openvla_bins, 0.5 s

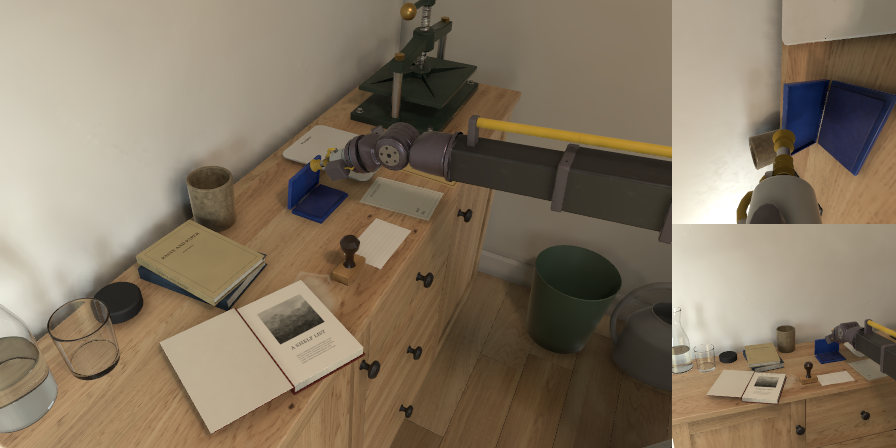R -42 -114 1082, -77 11 63, 53 66 54, 40. Camera 1465, 0 -79 -61

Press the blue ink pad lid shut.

103 117 137 92 167 78 255
